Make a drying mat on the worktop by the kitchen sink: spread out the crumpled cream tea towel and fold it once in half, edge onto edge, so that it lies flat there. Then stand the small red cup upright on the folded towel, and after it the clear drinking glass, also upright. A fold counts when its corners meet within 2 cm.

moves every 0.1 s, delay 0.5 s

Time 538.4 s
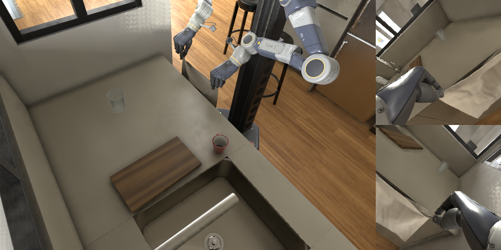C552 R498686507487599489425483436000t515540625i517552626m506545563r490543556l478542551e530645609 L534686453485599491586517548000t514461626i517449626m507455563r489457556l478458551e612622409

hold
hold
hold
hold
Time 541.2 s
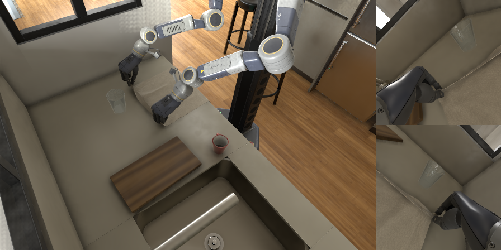C552 R434697464489599490426485434000t515540625i517552626m506545563r490543556l478542551e527643516 L472697408486599492586516549000t514461626i517449626m507455563r489457556l478458551e566609411

hold
L502499501
hold
hold
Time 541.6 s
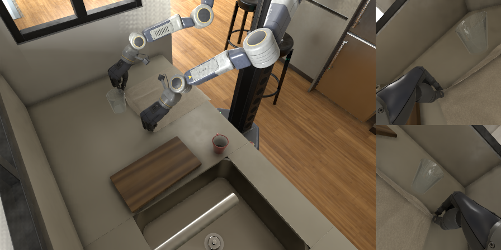C552 R426699458491599492426488434000t515540625i517552626m506545563r490543556l478542551e519638513 L464699403489599494586513549000t514461626i517449626m507455563r489457556l478458551e559608414

hold
R501500502t501516494i502485494m500500501r500500501l500499501 Lt503480493i503516493m500500501r500501501l500500501
R501500503t500504498i500498498m500499505r500498504l501498504 Lt502494497i501503498m500501505r500500503l500500503
R500500502t500492499i498511500m500500506r500498508l501498506 L501499501t501508499i499489500m500503508r500502508l501502507
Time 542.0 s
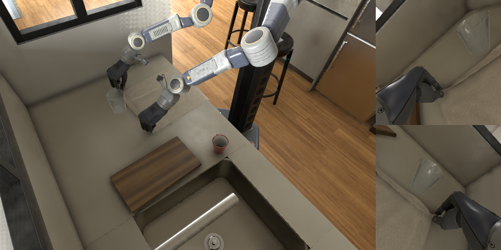C552 R426699458491599492426488434000t515540625i517552626m506545563r490543556l478542551e518638512 L464699402489599494586513549000t514461626i517449626m507455563r489457556l478458551e559608415

Rt500488500i498516500m500498508r500498508l501498507 L500500501t501512499i498485500m500501508r500502508l501502504
R499499500t500486500i498515499m500500506 L499500500t501514499i498484500m500500503l500501502
R498498499t500493501i499507500m500500505l500500502 L498499500t500508499i499492500m500500502r500501503l500500502
R497498498t500498500m500500502r500500501l500500501 L498499500t500502500i500498500m500500502
R497499498i500499500m500500501r500500501 L498499500i500501500
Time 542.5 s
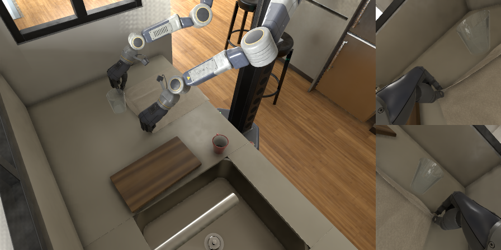C552 R426699459491599492426488434000t515539624i517554625m506544567r490541560l478540555e518638513 L464699402489599494586513549000t515461625i517447625m507457567r490458559l478459554e559608415

R498499499 L498498500m499500502l501500501
R498497498i500499500 L497496500
R497493498 L497492499
R497488498 L498488499m500499501l500501501
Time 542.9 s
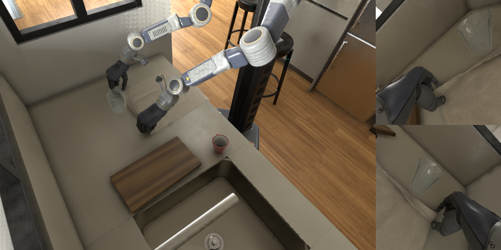C552 R425699458491599492426488434014t515527625i515568625m506544574r490540565l478539559e517637512 L463699401489599494586513549014t515474624i515433625m507457572r490460565l478460558e558608415

R499483500 L500483501e499487496
R502479502 L503480503e501484494
R504480503 L505480503
R505484504 L505483503
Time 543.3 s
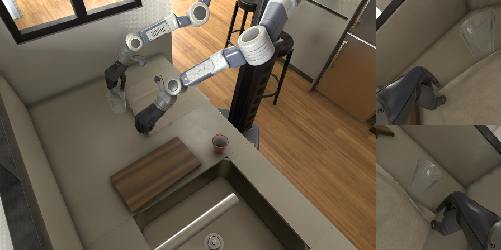C552 R423698456491599492426488434013t515527624i515567625m506543574r490540566l478539560e515635511 L461697400489599494586513549013t515473625i515433625m506457574r490460566l479460559e556607416

R504491503 L504491503
R501497502
hold
hold
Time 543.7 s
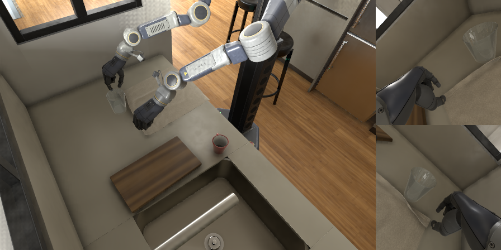C552 R423689456491599492426487434013t515527624i515567625m506543574r490540566l478539560e517635510 L462689401489599494586513549013t515473625i515433625m506456575r490460566l478461560e558601413

hold
hold
hold
hold
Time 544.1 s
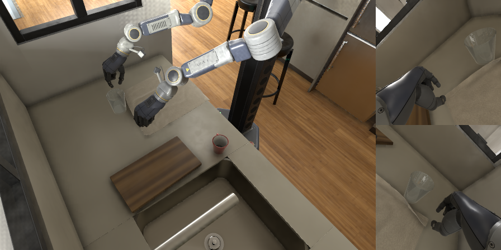C552 R424688457491599492426488434013t515527624i515567625m506543574r490540566l478539560e518635510 L462687401489599494586513549013t515473625i515433625m506456575r490460566l478461560e559600412

R501499501
hold
hold
hold
R509502506503500497500t500494500i500506500
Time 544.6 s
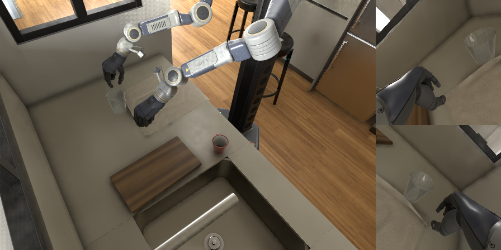C552 R424688457491599492426488434013t515527624i515567625m506543574r490540566l478539560e518635510 L462688401489599494586513549013t515473625i515433625m506456575r490460566l478461560e559600412

R517506510506500494500t500490500i500509500
R525511514508500491500
R529514516509500489500e508501498
R522516513507500491500
R512516507504500495500
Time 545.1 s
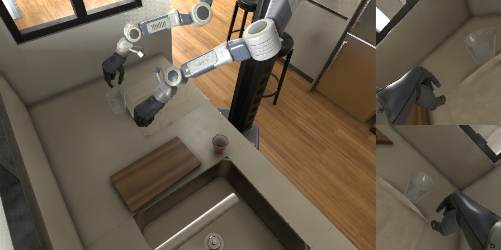C552 R425688457493600494426490434015t515526624i515568626m506543574r490540566l478539560e518635510 L462688401489599494586513549013t515473625i515433625m506456575r490460566l478461560e559600412

R505514504
R501510502
R496504499
R491500495
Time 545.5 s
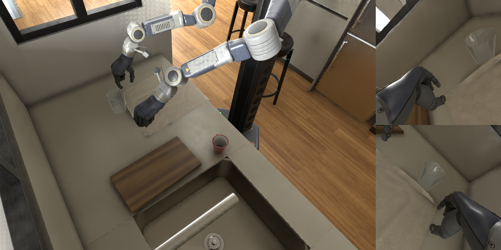C552 R436695464507600506426509434027t515518624i515576626m506544574r490540566l478539560e522637510 L462687401489599494586513549013t515473625i515433625m506456575r490460566l478461560e559600412

R487499492i500501500
R483499490
R482499490
R483498491
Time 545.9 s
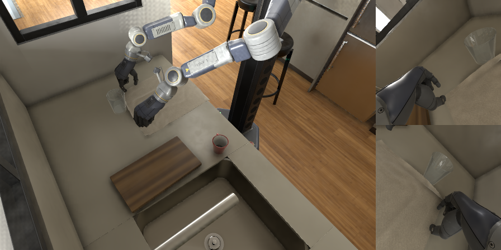C552 R436699464508599507426510434027t515517624i515575625m506544574r490540566l478539560e521637511 L462688401489599494586513549013t515473625i515433625m506456575r490460566l478461560e559600412

R488491494
R493484497
R498482499
R501484501
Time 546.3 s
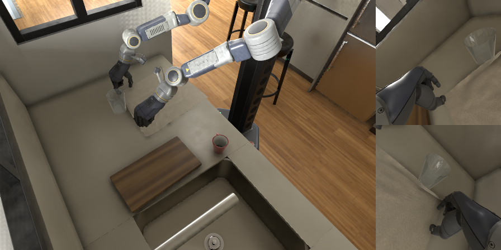C552 R429699459508599507426510434027t515517624i515576625m506544574r490540566l478539560e511631509 L462688401489599494586513549013t515473625i515433625m506456575r490460566l478461560e559600412

R502489501
hold
hold
hold
